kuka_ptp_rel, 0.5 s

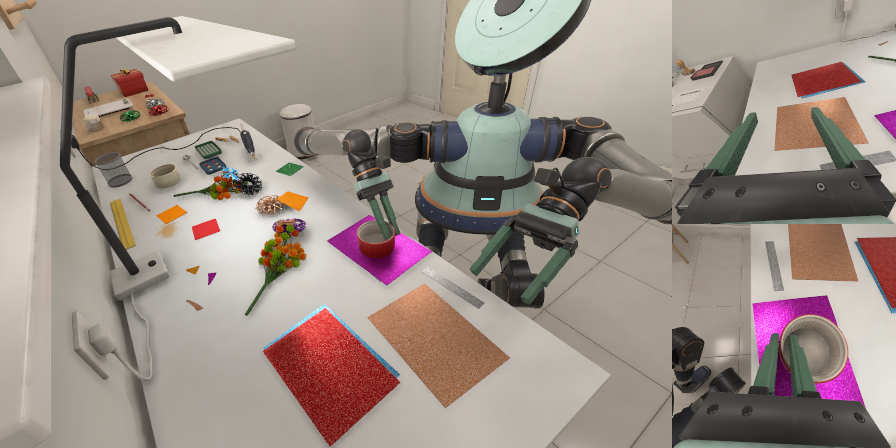R joints 87 94 -62 138 -80 65 12, 373 -253 774, 55 38 -74, 59 -81 2, 14. L joints 88 18 -62 87 -123 57 20, 605 -62 878, 68 -61 -41, -70 -70 -14, 80. Torso joints 21. Camera 1023 -199 1319, -76 -22 -61, -19 98 -11

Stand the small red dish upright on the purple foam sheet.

R: GRIP(45.0)
